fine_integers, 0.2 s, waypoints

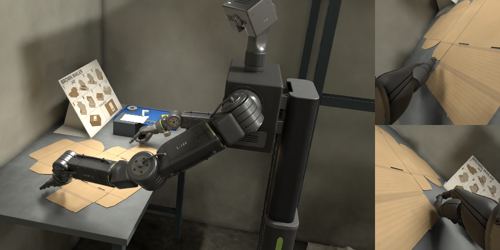R 505 -360 867, 31 2 -95, 95 6 31, 0, tips 28 65 79, 24 89 104, 4 34 54, -8 31 50, -19 32 45. L 651 144 874, -6 2 -100, -78 62 6, 23, tips 46 -87 62, 22 -118 85, 3 -128 86, -14 -122 82, -33 -104 71. Base. Camera 82 1271 1699, 12 -91 -39, -98 -16 7
50460,-36008,86702,19936,21204,3374,0,2757,6518,7908,2363,8920,10419,446,3353,5372,-849,3145,4969,-1856,3170,4545,65067,14437,87367,13399,-27907,-646,2286,4612,-8738,6217,2202,-11752,8518,317,-12816,8596,-1448,-12181,8204,-3342,-10397,7096,0,0,0

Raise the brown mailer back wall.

49446,-35559,84356,19880,21230,3381,0,2801,6590,7933,2393,9278,10176,449,3354,5364,-852,3153,4955,-1841,3170,4541,63904,14937,84775,13617,-27724,-672,2218,4659,-8723,6211,2213,-11848,8312,321,-12828,8583,-1441,-12178,8208,-3352,-10474,7048,24,-33,7
